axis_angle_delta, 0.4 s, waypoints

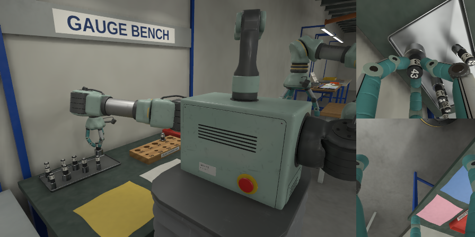R 453 -20 1181, 0 0 -100, 0 100 0, 142, tips 0 -82 147, 71 41 147, -71 41 147. L 18 774 958, 0 0 -100, 0 -100 0, 18, tips 0 16 146, 16 -9 146, -14 -8 146. Base. Camera -481 -213 1372, 73 63 -26, 65 -76 0

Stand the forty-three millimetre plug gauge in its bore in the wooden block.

right position: 0.0 -0.1 0.0
left position: 3.3 -0.9 6.8; gripper: 0.3; thumb: 0.0 -1.5 -0.8; index: -2.0 1.1 -1.3; middle: 2.1 1.2 -1.3
base: 0.0 0.0 0.0
